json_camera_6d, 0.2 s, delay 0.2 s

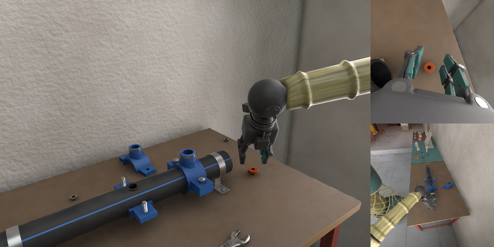R 194 86 819, 5 62 78, 100 -2 -4, 49. Camera 453, -4 -93 -37
{"arm": {"position": [0.194, 0.086, 0.819], "rotation": [0.004, -0.784, 0.621, 0.999, -0.025, -0.039], "gripper": 0.049}}

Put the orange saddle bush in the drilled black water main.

{"arm": {"position": [0.195, 0.093, 0.820], "rotation": [0.002, -0.784, 0.620, 0.999, -0.027, -0.037], "gripper": 0.047}}
